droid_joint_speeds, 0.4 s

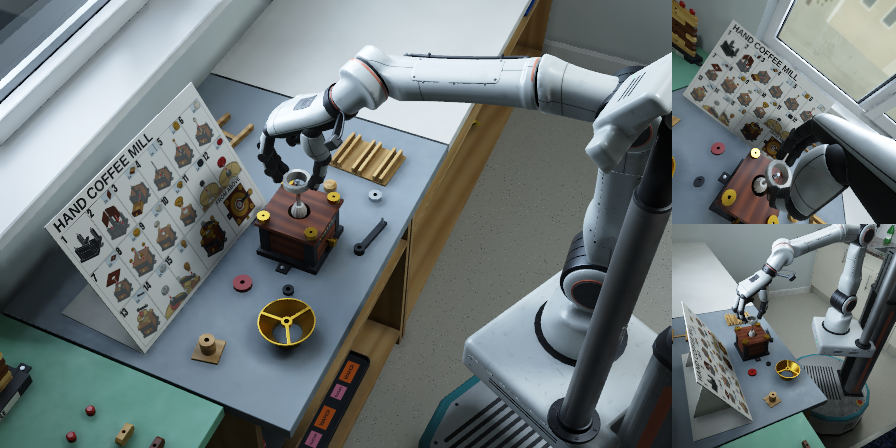R joints -29 -3 107 -13 45 -8, 547 287 185, 0 1 -100, 90 44 0, 46, tips 22 32 176, 34 99 178, 9 99 178, -14 61 79, -31 59 72. Torso joints 346. Base. Camera -442 979 1389, 52 -42 -74, -63 -78 -1

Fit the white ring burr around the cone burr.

[0.00, 0.08, 0.16, 0.06, -0.27, 0.08, 0.77, 0.000, 0.000, 0.000, 0.000, 0.000, 0.000, 0.000, 0.000, 0.000, 0.000, 0.000, 0.000, 0.000, 0.000, 0.000, 0.000, 0.000, 0.000, 0.000]
